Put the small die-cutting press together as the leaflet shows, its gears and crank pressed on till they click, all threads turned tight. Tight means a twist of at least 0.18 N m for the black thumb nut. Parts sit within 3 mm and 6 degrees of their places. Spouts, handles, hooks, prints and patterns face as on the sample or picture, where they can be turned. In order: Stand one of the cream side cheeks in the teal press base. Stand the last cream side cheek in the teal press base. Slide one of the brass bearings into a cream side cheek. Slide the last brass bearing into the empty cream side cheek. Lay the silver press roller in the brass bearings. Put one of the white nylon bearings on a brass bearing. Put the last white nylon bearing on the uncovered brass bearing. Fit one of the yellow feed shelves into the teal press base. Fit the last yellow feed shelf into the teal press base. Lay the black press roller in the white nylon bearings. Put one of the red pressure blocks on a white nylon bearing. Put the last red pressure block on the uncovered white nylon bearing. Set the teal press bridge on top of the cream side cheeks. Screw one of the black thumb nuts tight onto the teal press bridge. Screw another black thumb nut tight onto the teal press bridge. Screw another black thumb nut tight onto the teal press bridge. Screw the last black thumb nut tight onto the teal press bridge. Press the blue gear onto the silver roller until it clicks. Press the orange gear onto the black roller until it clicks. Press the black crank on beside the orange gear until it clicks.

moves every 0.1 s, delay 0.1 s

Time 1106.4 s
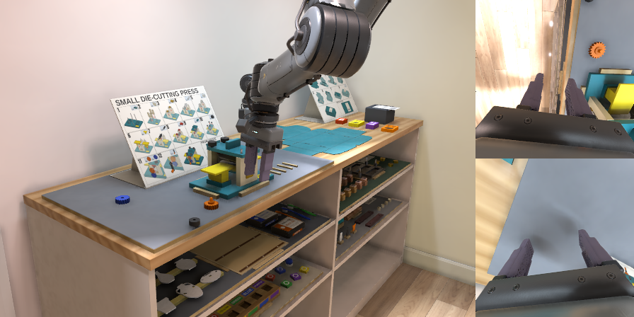C518 R513611644500600496504496400079e582523599 L513596502490599500430493571039e537512419

L458516470502455500500e565516538
L455516475502456498500e554526561
L454516480503459497500e530530572
L452517485503462497500e504530570
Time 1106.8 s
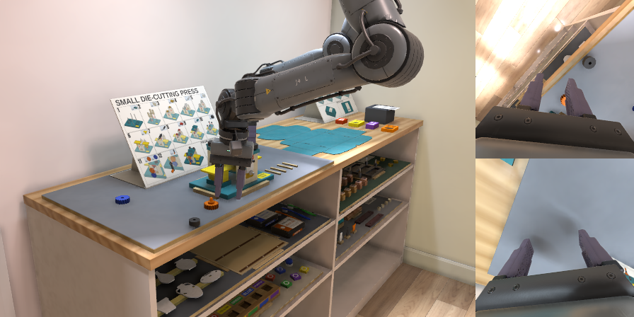C518 R514611644500600496504496400079e582523599 L494604487493600498400493503039e564518435

L456518490502466496500e484526559
L469515495502476496500e478517540
L481512499501486497500e482510522
L492507501500494498500e490505509
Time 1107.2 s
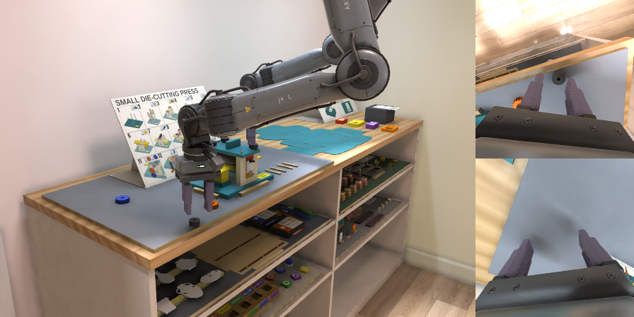C518 R513611645500600496504496400079e582523599 L478611483499600500409499459039e561529460

Le496502503
hold
hold
L499503500
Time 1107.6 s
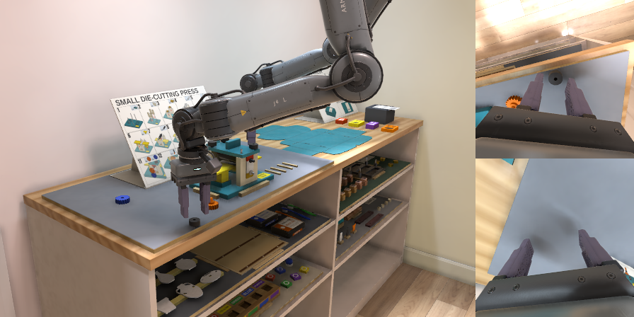C518 R513611644500600496504496400079e582523599 L477613483500600500410500456039e559530463

L499507500
L499511500
L499514500501501500500
L499512499
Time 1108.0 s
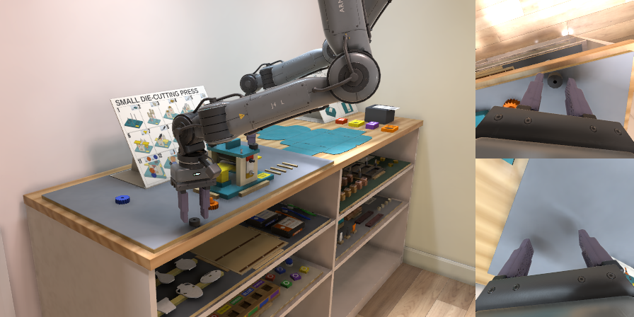C518 R513611644500600496504496400079e582523599 L476615483500600500410500457039e557530461

L500508500500500501461
L500504500
hold
L500500500
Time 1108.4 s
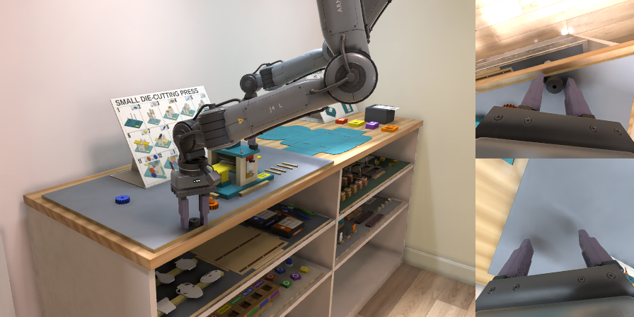C518 R513611644500600496504496400079e582523599 L476619483499600500410500457030e556530460

hold
hold
L500499501500499500500
L501496507500490499500
L501492514500479500500
